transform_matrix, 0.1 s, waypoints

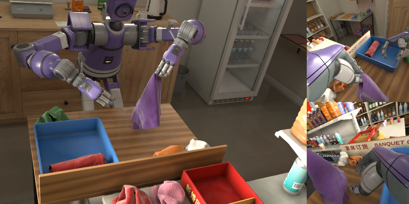R 559 -146 202, -14 80 -58, 99 17 0, 35, tips 15 22 124, 21 72 125, 4 72 126, -13 72 122. L 580 58 323, -20 -28 -94, -82 58 0, 0, tips 14 -40 125, 22 -51 126, 4 -48 126, -13 -47 121. Base. Camera 1686 -533 927, -75 40 -52, 38 91 16
right matrix: -0.100 0.985 -0.140 0.559 0.569 0.172 0.804 -0.146 0.816 0.000 -0.577 0.202; gripper: 0.035; thumb: 0.015 0.022 0.124; index: 0.021 0.072 0.125; middle: 0.004 0.072 0.126; ring: -0.013 0.072 0.122
left matrix: -0.542 -0.816 -0.199 0.580 -0.766 0.577 -0.282 0.058 0.346 0.000 -0.938 0.323; gripper: 0.000; thumb: 0.014 -0.040 0.125; index: 0.022 -0.051 0.126; middle: 0.004 -0.048 0.126; ring: -0.013 -0.047 0.121
base: 0.000 0.000 0.000

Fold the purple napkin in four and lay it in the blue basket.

right matrix: -0.100 0.985 -0.140 0.559 0.572 0.172 0.802 -0.146 0.814 0.000 -0.580 0.202; gripper: 0.036; index: 0.021 0.073 0.125; middle: 0.004 0.072 0.125; ring: -0.012 0.072 0.121
left thumb: 0.017 -0.061 0.117; index: 0.020 -0.038 0.120; middle: 0.004 -0.043 0.123
base: 0.000 0.000 0.001
